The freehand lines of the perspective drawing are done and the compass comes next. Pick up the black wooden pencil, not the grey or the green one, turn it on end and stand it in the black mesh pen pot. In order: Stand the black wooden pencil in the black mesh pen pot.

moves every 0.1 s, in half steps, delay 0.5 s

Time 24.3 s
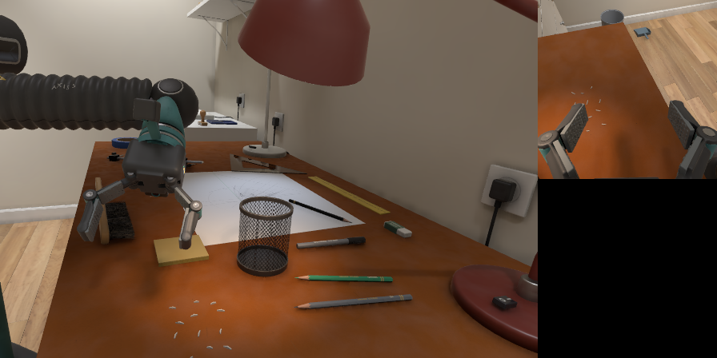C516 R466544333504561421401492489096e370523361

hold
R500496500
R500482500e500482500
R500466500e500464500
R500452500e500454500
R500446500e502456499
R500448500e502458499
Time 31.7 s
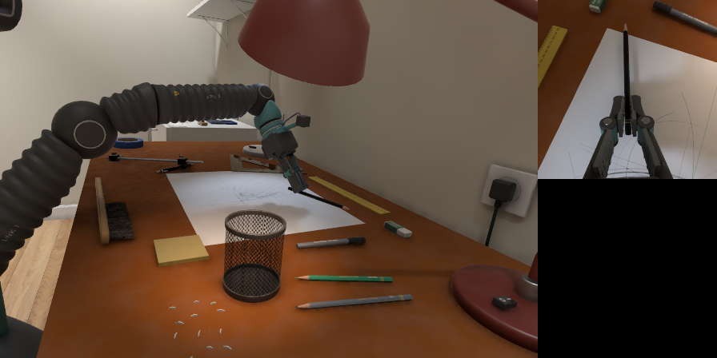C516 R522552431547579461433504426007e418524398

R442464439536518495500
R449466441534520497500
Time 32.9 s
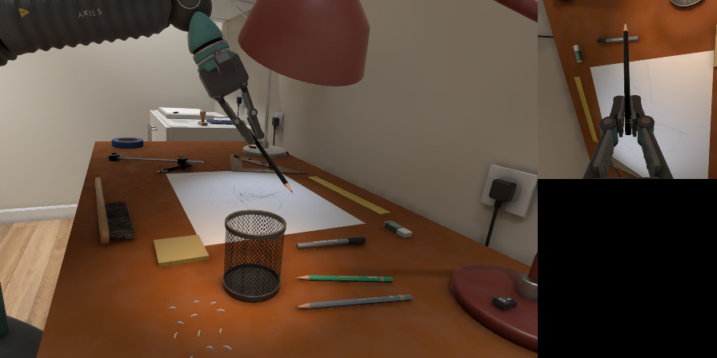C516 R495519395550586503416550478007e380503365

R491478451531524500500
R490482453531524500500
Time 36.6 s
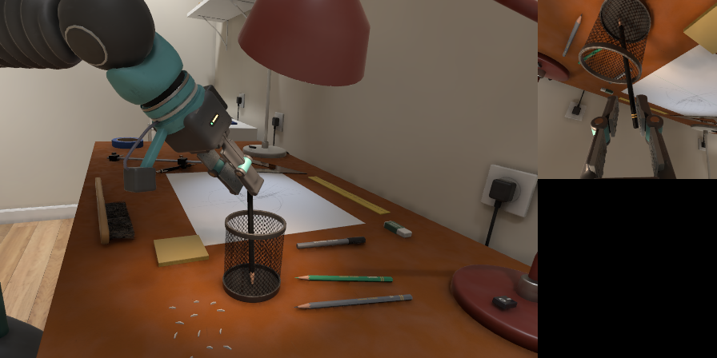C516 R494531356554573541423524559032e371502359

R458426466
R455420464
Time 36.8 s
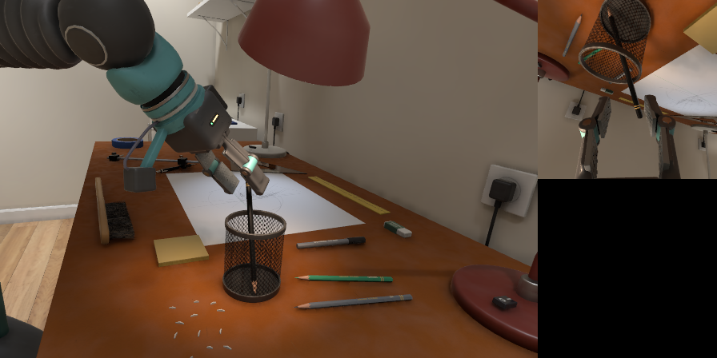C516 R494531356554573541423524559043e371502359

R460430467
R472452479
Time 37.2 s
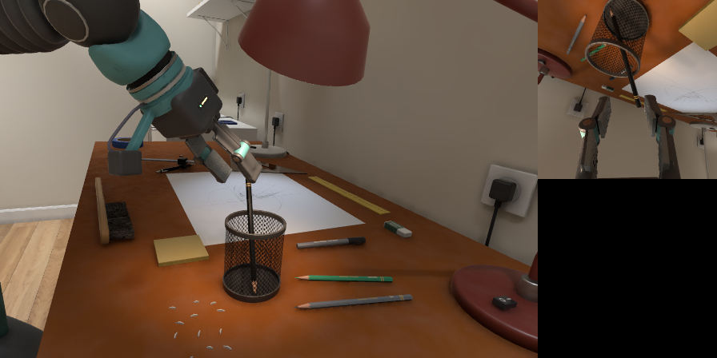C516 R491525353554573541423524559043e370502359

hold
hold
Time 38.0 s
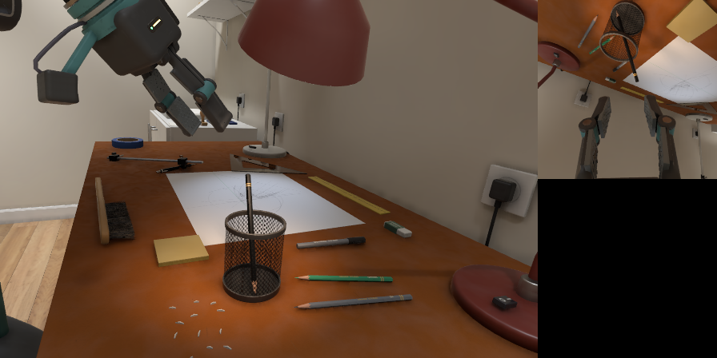C516 R482510347554573541423524559043e368502359

hold
hold
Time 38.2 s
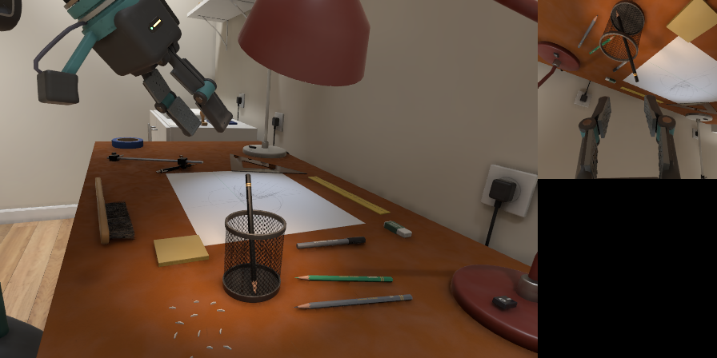C516 R482510347554573541423524559043e368502359

hold
hold
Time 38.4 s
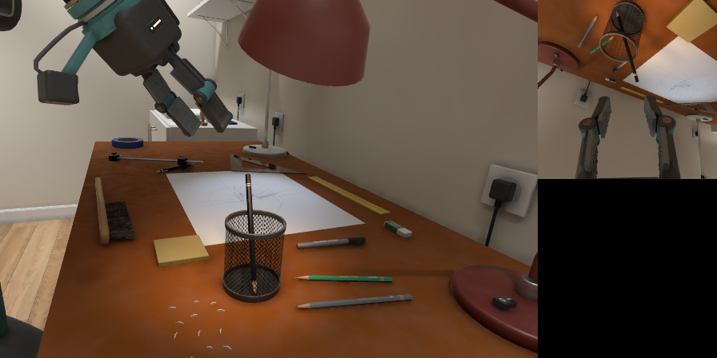C516 R482510347554573541423524559043e368502359

done
